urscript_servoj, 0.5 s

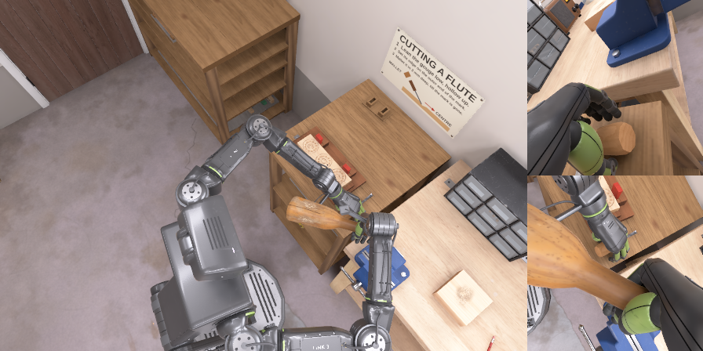R joints 89 23 -74 86 87 -93 22, 478 -47 1072, -37 -22 -90, 65 63 -42, 0, tips 13 52 118, 20 40 121, 5 35 118, -11 44 118, -27 47 108. L joints 83 35 -111 88 81 -21 9, 548 70 874, 5 -13 -99, -64 76 -13, 50, tips -8 -14 120, 22 -76 125, 5 -81 126, -11 -88 122, -27 -85 110. Torso joints 458. Base. Camera 107 -254 2278, 14 39 -91, 93 -37 -2
servoj([1.5449, 0.3936, -1.2839, 1.5027, 1.5240, -1.6185, 0.3821]) # right
rq_move(255) # right
set_thumb([0.013, 0.052, 0.118]) # right
set_index([0.020, 0.040, 0.121]) # right
set_middle([0.005, 0.035, 0.118]) # right
set_ring([-0.011, 0.044, 0.118]) # right
set_little([-0.027, 0.047, 0.108]) # right
servoj([1.4552, 0.6174, -1.9326, 1.5310, 1.4108, -0.3586, 0.1498]) # left
rq_move(123) # left
set_thumb([-0.008, -0.014, 0.120]) # left
set_index([0.022, -0.076, 0.125]) # left
set_middle([0.005, -0.081, 0.126]) # left
set_ring([-0.011, -0.088, 0.122]) # left
set_little([-0.027, -0.085, 0.110]) # left
set_torso([0.458])
set_base([0.000, 0.000, 0.0000])

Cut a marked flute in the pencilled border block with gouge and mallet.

servoj([1.5404, 0.3971, -1.2730, 1.4927, 1.5421, -1.6158, 0.3735]) # right
set_thumb([0.018, 0.078, 0.102]) # right
set_index([0.017, 0.019, 0.107]) # right
set_ring([-0.011, 0.043, 0.119]) # right
servoj([1.3984, 0.5900, -1.8062, 1.4013, 1.7959, -0.5347, -0.4869]) # left
rq_move(95) # left
set_thumb([0.014, -0.009, 0.124]) # left
set_index([0.021, -0.084, 0.125]) # left
set_middle([0.005, -0.086, 0.126]) # left
set_ring([-0.012, -0.085, 0.122]) # left
set_little([-0.027, -0.087, 0.109]) # left
set_base([0.000, 0.000, 0.0003])
